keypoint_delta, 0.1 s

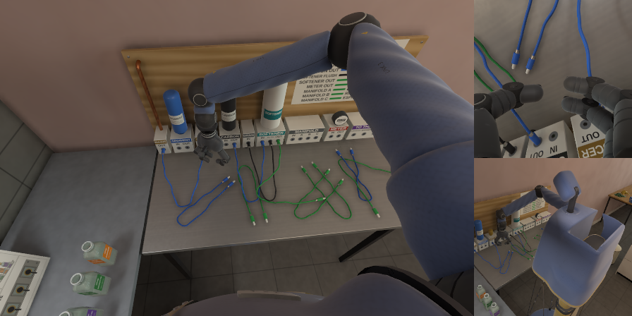R -105 757 591, 2 100 5, -90 -1 44, 24, tips 0 -24 159, 15 23 160, -15 23 160. Base. Head -9 51. Camera 883, 0 78 62, 100 0 0

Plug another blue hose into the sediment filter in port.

R523518475496500491515501503t500500500i500500500m500500500 B500500500 E500500
